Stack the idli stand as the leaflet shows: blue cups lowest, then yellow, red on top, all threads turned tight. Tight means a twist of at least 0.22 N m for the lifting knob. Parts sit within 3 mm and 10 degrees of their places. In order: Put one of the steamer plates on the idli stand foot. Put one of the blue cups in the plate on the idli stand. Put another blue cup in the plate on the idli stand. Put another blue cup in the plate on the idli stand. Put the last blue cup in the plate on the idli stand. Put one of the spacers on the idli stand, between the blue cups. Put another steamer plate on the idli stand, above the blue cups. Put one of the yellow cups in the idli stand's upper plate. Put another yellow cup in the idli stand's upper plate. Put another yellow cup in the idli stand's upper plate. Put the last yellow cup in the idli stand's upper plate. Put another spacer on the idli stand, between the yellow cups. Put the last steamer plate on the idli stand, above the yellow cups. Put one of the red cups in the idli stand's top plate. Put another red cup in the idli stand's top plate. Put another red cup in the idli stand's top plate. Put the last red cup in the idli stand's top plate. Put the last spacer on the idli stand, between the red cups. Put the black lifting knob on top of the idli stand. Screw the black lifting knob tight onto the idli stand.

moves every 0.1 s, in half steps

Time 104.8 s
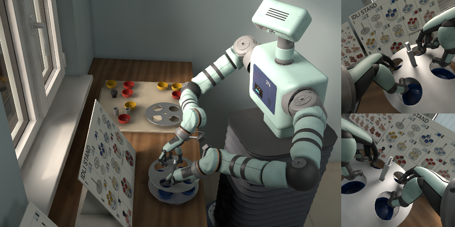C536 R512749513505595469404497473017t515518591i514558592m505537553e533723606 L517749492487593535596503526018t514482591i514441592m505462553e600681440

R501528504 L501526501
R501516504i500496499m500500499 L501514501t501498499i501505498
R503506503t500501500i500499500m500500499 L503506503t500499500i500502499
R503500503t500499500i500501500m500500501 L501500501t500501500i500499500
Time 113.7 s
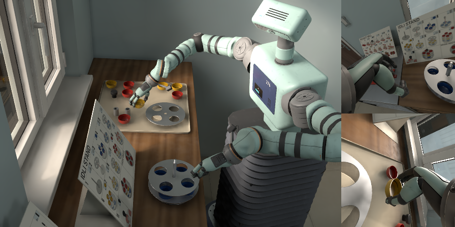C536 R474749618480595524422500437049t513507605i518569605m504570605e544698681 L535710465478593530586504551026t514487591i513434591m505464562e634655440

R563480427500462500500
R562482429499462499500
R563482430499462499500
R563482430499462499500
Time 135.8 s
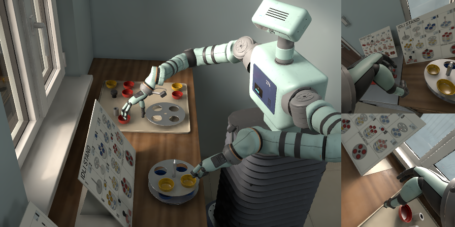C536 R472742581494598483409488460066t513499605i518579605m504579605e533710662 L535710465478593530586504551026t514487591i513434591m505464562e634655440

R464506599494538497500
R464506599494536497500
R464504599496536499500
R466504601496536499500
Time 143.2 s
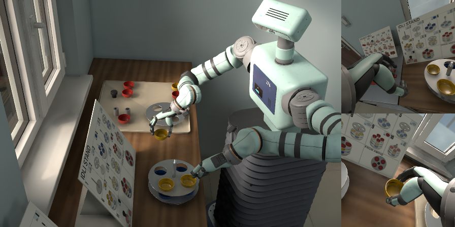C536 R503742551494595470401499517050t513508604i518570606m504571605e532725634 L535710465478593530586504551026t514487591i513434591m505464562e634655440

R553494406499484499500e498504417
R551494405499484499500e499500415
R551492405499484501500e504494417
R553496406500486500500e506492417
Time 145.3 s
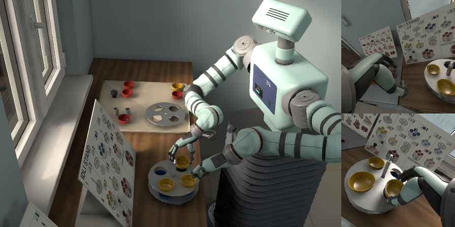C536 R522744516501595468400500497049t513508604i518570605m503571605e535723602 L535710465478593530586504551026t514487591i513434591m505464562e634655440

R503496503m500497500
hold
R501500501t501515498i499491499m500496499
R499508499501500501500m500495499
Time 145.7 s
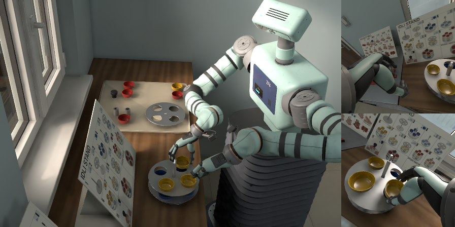C536 R522745515501595468400500497050t512508605i518570605m503571605e535723602 L535710465478593530586504551026t514487591i513434591m505464562e634655440

R499514499
R500514500
R501510501t500507500i500495500m500498500
R501504504t500500501i501500500m501500500
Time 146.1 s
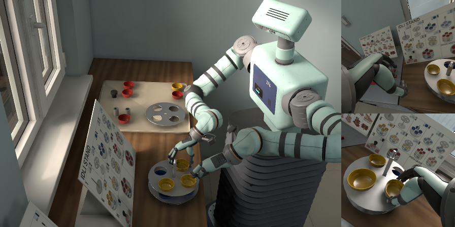C536 R522748515500595469400499497049t513508604i517570605m503571605e535724602 L535710465478593530586504551026t514487591i513434591m505464562e634655440

R500500503t500499500i500501500m500501500
R501498501t500499500i500502500m500502500
Rt500499500i500503500m500503500
Rt500498500i500503500m500504500
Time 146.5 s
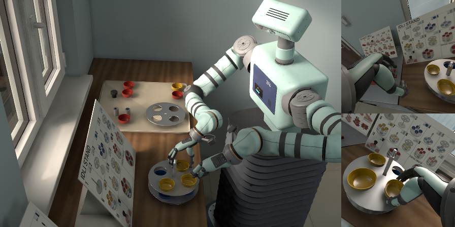C536 R522748515500595469400499497054t512506605i518572605m504573605e536724602 L535710465478593530586504551026t514487591i513434591m505464562e634655440

R501488501t500495500i500505500m500506500
R501472501m500506500
R499464516t500496500i500504500m500505500
R496466538503500500500m500501500e490498521
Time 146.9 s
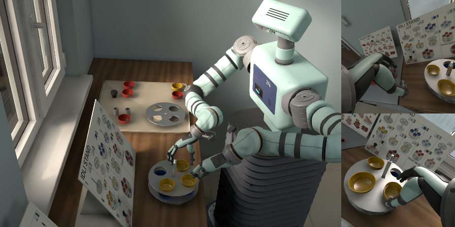C536 R522744516500595469400499497064t512502605i518577605m504579605e535724602 L535710465478593530586504551026t514487591i513434591m505464562e634655440

R491478564506500500500e488504544
R484488591e489512571
R483496606506502500500e492514588
R483502609507502499500e495508593
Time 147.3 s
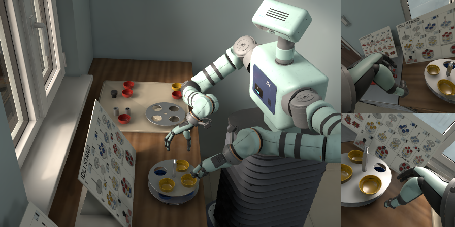C536 R518741534500596472400499498065t512500605i518578605m504579605e533726616 L535710465478593530586504551026t514487591i513434591m505464562e634655440

R483504609507500499500
R483504609508500500500
R481504610508502500500
R480504609507502499500
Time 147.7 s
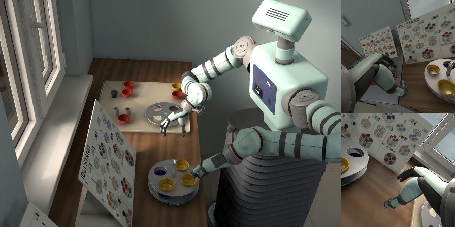C536 R514742554500597476400499498065t512500605i518578605m504579605e534726638 L535710465478593530586504551026t514487591i513434591m505464562e634655440

R483506609507500499500e518474607
R483506609507500501500e525466609
R483504609507502501500
R487502610507502499500
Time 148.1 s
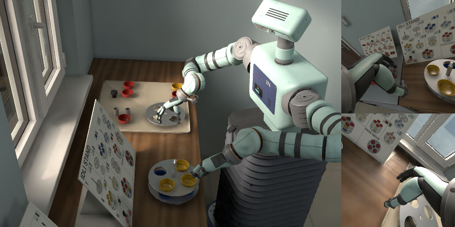C536 R509744581499598481400499498065t512500605i518578605m504579605e539719662 L535710465478593530586504551026t514487591i513434591m505464562e634655440

R492504608507502499500
R498504608507500499500
R504504610506500500500
R509504610506502500500
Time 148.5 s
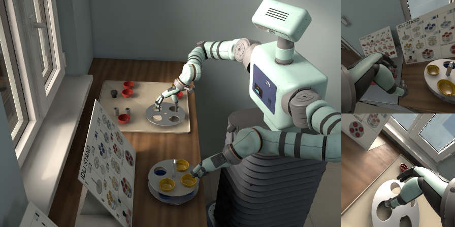C536 R508745602500599485400500499065t512500605i518578605m504579605e552706684 L535710465478593530586504551026t514487591i513434591m505464562e634655440

R515504607508502500500
R518504607508502500500
R518502596506502500500
R516500575
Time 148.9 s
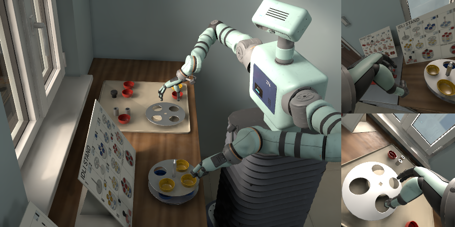C536 R510746628500599490400500500065t512500605i518578605m504579605e567683697 L535710465478593530586504551026t514487591i513434591m505464562e634655440

R512500562504502501500e516392498
R509500559504502501500e474340461
R515504565504500499500e450320423
R520504579506498497500e473368431
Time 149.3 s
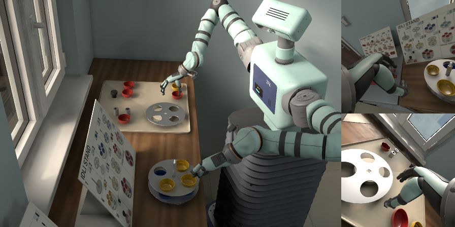C536 R512748642499600492400499500065t512500605i518578605m504579605e564651689 L535710465478593530586504551026t514487591i513434591m505464562e634655439

R522500595507500499500
R522498606506502500500
R524502610506502500500
R522508609507500499500
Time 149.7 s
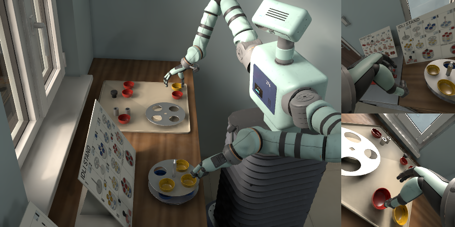C536 R516748664499600496400499501065t512500605i518578605m504579605e568640685 L535710465478593530586504551026t514487591i513434591m505464562e634655440

R521514593507500499500
R518518571506500500500
R512516542
R507506518503500500500
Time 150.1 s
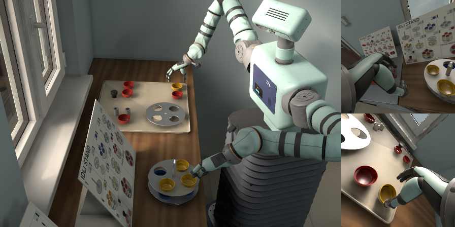C536 R519752679500600499400500500065t512500605i518578605m504579605e572642688 L535710465478593530586504551026t514487591i513434591m505464562e634655439

hold
hold
hold
R500498500
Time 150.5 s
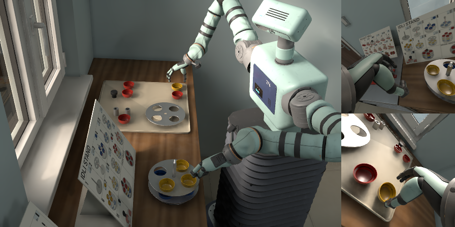C536 R520752680500600500400500500065t512500605i518578605m504579605e572642688 L535710465478593530586504551026t514487591i513434591m505464562e634655439

hold
hold
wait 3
R501496499
hold
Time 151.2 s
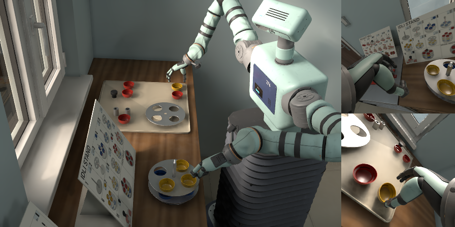C536 R519753680500600500400500500065t512500605i518578605m504579605e572642688 L535710465478593530586504551026t514487591i513434591m505464562e634655439

hold
hold
R504514501500502500500
R506532500
R506536500
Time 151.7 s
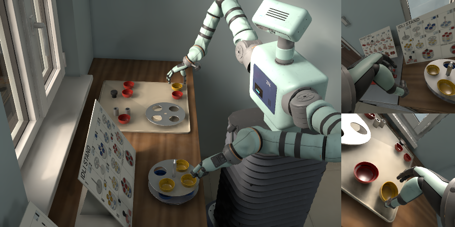C536 R520756680500600500400500501065t512500605i518578605m504579605e570645689 L535710465478593530586504551026t514487591i513434591m505464562e634655439

R503530500t500501500i500497500m500497500
R501516501t500507500i500495500m500495500
R503504500t500509500i500495500m500495500
Rt500503500i500495500m500495500
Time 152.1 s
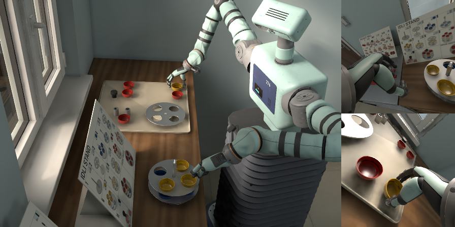C536 R520761680500600500400500501057t512505605i518574605m504575605e569650691 L535710465478593530586504551026t514487591i513434591m505464562e634655440

Rt500503500i500495500m500495500
Rt500499500i500499500m500499500
Rt501505500i500497500m500499500
R500494500t501511499i500494500m500498500
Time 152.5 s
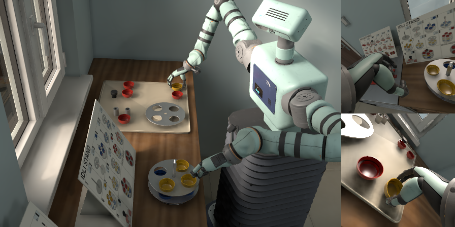C536 R520761680500600500400500501053t512506605i518572605m504572605e569650691 L535710465478593530586504551026t514487591i513434591m505464562e634655439

R501486499t501514499i500492500m500497500
R501468490m500496500
R500454475500498500500t500513498i500489499m500493499
R497454443500492500500
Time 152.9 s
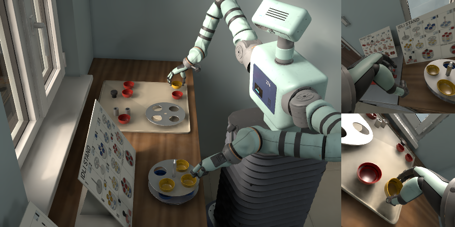C536 R519755677500600500400500501049t513509605i518571605m504571605e570645689 L535710465478593530586504551026t514487591i513434591m505464562e634655439

R491462415500486500500
R488474401500484500500i499491499m500495499
R489486397499484501500t501512500i499493500m500496500
R489492394497484500500t501511500
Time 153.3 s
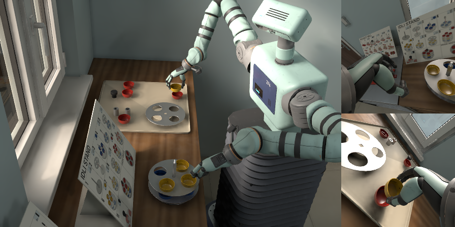C536 R518750659500600501400500491049t512508604i518570605m504570605e567643687 L535710465478593530586504551026t514487591i513434591m505464562e634655439

R489492394497484500500t501510500i500494500m500497500
R491490395499486501500
R489490397499486501500t501514499i500491499m500495499
R491492398500484500500i499491499
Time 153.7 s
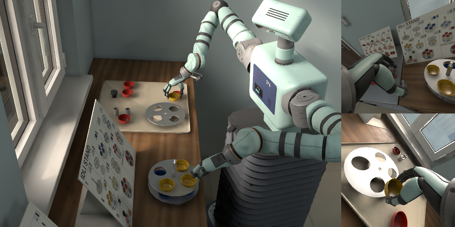C536 R515748633500600501402500479049t513508605i518570605m503571605e566665695 L535710465478593530586504551026t514487591i513434591m505464562e634655440

R491492395499484499500t501515498
R489492394497484500500
R488492393499484501500
R491490393500484500500t500513499
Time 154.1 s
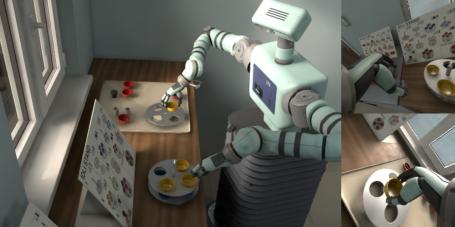C536 R513747613500600500405500469049t513508604i518570605m503570605e555696690 L535710465478593530586504551026t514487591i513434591m505464562e634655440

R492490394500484500500t500511499i500493499m501496499
R491490395499484501500t500510500i500493500
R489490397499484501500t500509500i500494500m500497500
R489490397499484501500m500497500
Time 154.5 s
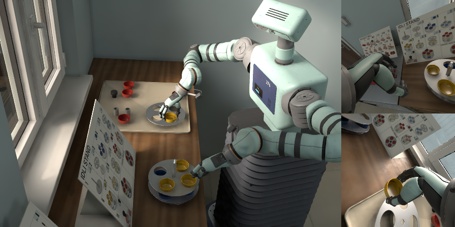C536 R511746586500600501410500456049t512508605i518570605m504570605e540711671 L535710465478593530586504551026t514487591i513434591m505464562e634655440

R489490397499486501500t501513499i499492500m500496500
R489490397499486501500t501515498i499491499m500495499
R489490397499484501500
R489492397497484500500
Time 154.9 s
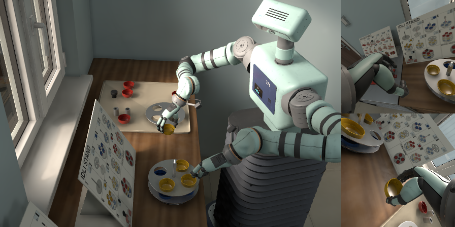C536 R508744563500600501416500445049t512508604i518570605m503570605e530716649 L535710465478593530586504551026t514487591i513434591m505464562e634655440

R491492398497486500500
R489490400499486501500t501513499i500492499
R488490398499484501500t500511500i500493500m501496500
R488490398497484500500t500510500i500494500
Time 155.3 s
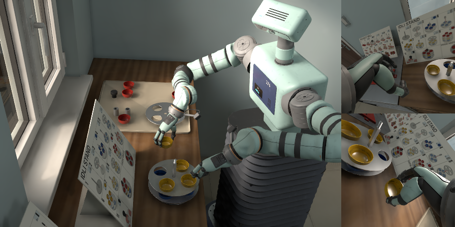C536 R506743539500600501423501436049t512508604i518570605m503570605e525715627 L535710465478593530586504551026t514487591i513434591m505464562e634655440

R486492400497486500500t500509500m501497500
R488494401497488500500t501512499i499493499m500496499
R488496404497488500500t501515498i499491499m500495499
R491504424496490501500
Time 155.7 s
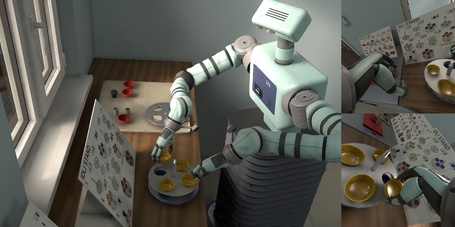C536 R504742517501600502431502428049t512508605i518570605m504570605e525711606 L535710465478593530586504551026t514487591i513434591m505464562e634655440

R491510449496492501500
R494508477496494501500
R497502497t501512499i500492499
Rt501511499i500493499m500496499
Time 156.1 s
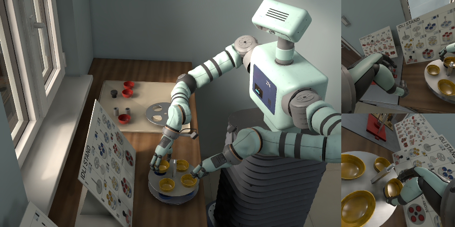C536 R503744509500600500434500425049t512508604i518570605m504570605e527710600 L535710465478593530586504551026t514487591i513434591m505464562e634655440

Rt501510500i500494500
Rt500509500m500497500
hold
Rt501513499i499493500m500496500
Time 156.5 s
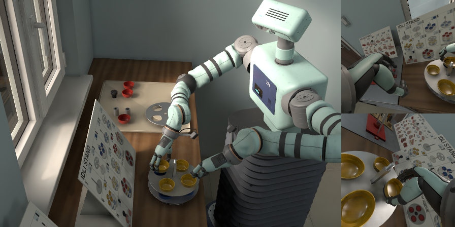C536 R503744509500600500434500425050t512508605i518570605m503571605e527710601 L535710465478593530586504551026t514487591i513434591m505464562e634655440

Rt501515498i499491499m500495499
hold
Rm501494499
Rt501514499m501495499
R501496504t501512499i500493499
Rt501510500i500494500m500496500
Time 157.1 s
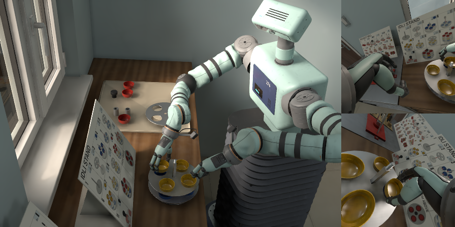C536 R503744509500600500434500425049t512508604i518570605m504570605e527710601 L535710465478593530586504551026t514487591i513434591m505464562e634655440

hold
hold
R499504501501500501500t500512499i499492500m500496499
R499512501503500503500t500515498i499491499m500495499
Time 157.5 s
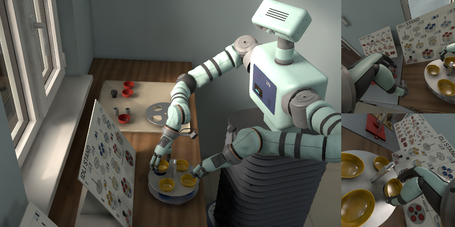C536 R503745509500600500434500425049t512508605i518570605m504570605e527710601 L535710465478593530586504551026t514487591i513434591m505464562e634655440

R499516501
R501514501t501511499i500493499m500496499
R501506501t500504500i500498500m500499500
R500502503t500499500i500501500m500501500
